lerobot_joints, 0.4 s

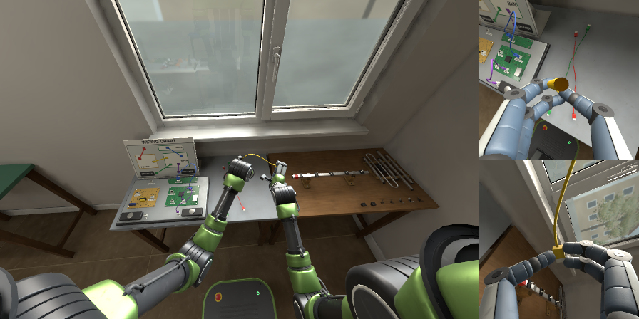R joints -4 -7 118 -7 -62 28, 622 -244 1036, 96 -28 -5, -3 -25 97, 9, tips 0 -14 129, 12 13 130, -12 13 130. L joints -32 20 96 -1 -80 125, 607 -17 976, 41 38 -83, 30 -91 -27, 0, tips 0 8 143, 12 -15 148, -12 3 141. Torso joints 664. Base. Camera 112 -7 1668, 67 -5 -74, -7 -100 0
{"right_j1.pos": -4.2, "right_j2.pos": -7.0, "right_j3.pos": 118.0, "right_j4.pos": -7.2, "right_j5.pos": -62.4, "right_j6.pos": 27.9, "right_grip.pos": 8, "right_thumb_x.pos": 0.0, "right_thumb_y.pos": -13.8, "right_thumb_z.pos": 129.1, "right_index_x.pos": 11.5, "right_index_y.pos": 12.9, "right_index_z.pos": 130.3, "right_middle_x.pos": -11.5, "right_middle_y.pos": 12.6, "right_middle_z.pos": 130.0, "left_j1.pos": -32.0, "left_j2.pos": 19.7, "left_j3.pos": 96.2, "left_j4.pos": -1.1, "left_j5.pos": -80.0, "left_j6.pos": 125.2, "left_grip.pos": 0, "left_thumb_x.pos": 0.0, "left_thumb_y.pos": 7.7, "left_thumb_z.pos": 142.9, "left_index_x.pos": 11.5, "left_index_y.pos": -14.7, "left_index_z.pos": 148.1, "left_middle_x.pos": -11.5, "left_middle_y.pos": 3.5, "left_middle_z.pos": 141.0, "t1.pos": 663.6, "forward.pos": 0.0, "left.pos": 0.0, "turn_left.pos": 0.0}

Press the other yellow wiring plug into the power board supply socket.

{"right_j1.pos": -1.5, "right_j2.pos": -7.5, "right_j3.pos": 111.7, "right_j4.pos": 11.5, "right_j5.pos": -57.3, "right_j6.pos": 31.7, "right_grip.pos": 0, "right_thumb_x.pos": 0.0, "right_thumb_y.pos": -9.4, "right_thumb_z.pos": 126.5, "right_index_x.pos": 11.5, "right_index_y.pos": 7.9, "right_index_z.pos": 127.3, "right_middle_x.pos": -11.5, "right_middle_y.pos": 9.6, "right_middle_z.pos": 129.0, "left_j1.pos": -35.0, "left_j2.pos": 23.4, "left_j3.pos": 96.7, "left_j4.pos": -9.9, "left_j5.pos": -89.4, "left_j6.pos": 125.0, "left_grip.pos": 0, "left_thumb_x.pos": 0.0, "left_thumb_y.pos": -14.6, "left_thumb_z.pos": 130.6, "left_index_x.pos": 11.5, "left_index_y.pos": 19.1, "left_index_z.pos": 129.2, "left_middle_x.pos": -11.5, "left_middle_y.pos": 14.4, "left_middle_z.pos": 134.0, "t1.pos": 663.6, "forward.pos": 0.0, "left.pos": 0.0, "turn_left.pos": 0.0}
